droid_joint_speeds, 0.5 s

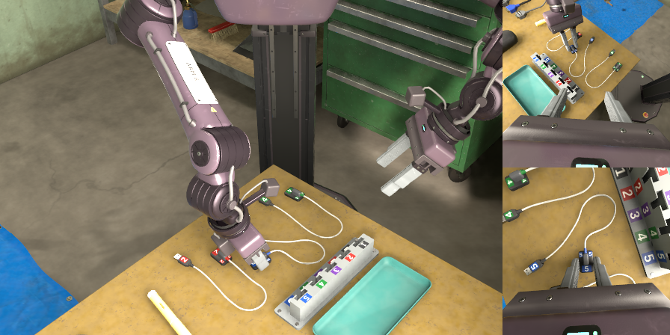R joints 84 -4 -127 40 -54 43 -164, 565 1 18, -22 26 -94, 78 63 0, 25. L joints 45 60 -39 94 -83 15 -152, 487 228 166, 4 -64 -77, -100 -6 0, 66. Torso joints 709. Camera 1289 128 845, -76 -13 -64, -12 99 -6

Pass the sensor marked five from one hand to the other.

[0.15, 0.30, 0.31, 0.47, -0.08, -0.24, 0.17, 1.00, 0.21, -0.03, -0.33, 0.14, 0.22, -0.01, 0.25, 0.40, 0.000]
